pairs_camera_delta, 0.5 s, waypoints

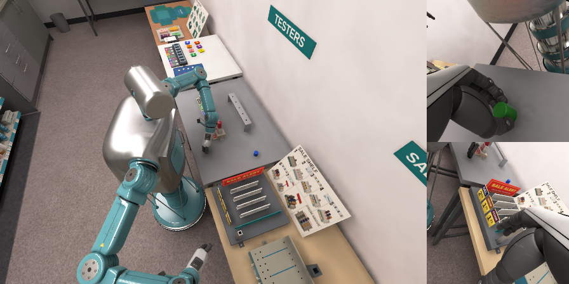R -55 478 797, 2 56 83, 54 -70 47, 96, tips 15 -12 123, 24 105 124, 4 106 125. L -43 45 1288, 2 56 83, 20 -81 55, 21, tips 15 -26 124, 24 -62 125, 6 -63 125. Base. Camera 1114, -2 -56 -83

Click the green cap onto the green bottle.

R: position x=+1 y=+0 z=+0 rotation rx=+0.1 ry=+0.0 rz=+0.1 thumb thumb_x=+0 thumb_y=+0 thumb_z=+0 index index_x=-1 index_y=+0 index_z=+0 middle middle_x=+0 middle_y=+0 middle_z=+0 | L: position x=+4 y=-27 z=-30 grip=-17 thumb thumb_x=+2 thumb_y=-22 thumb_z=-7 index index_x=-2 index_y=+11 index_z=-3 middle middle_x=-1 middle_y=+10 middle_z=-4 | base forward=-1 left=+0 turn_left=+0.0
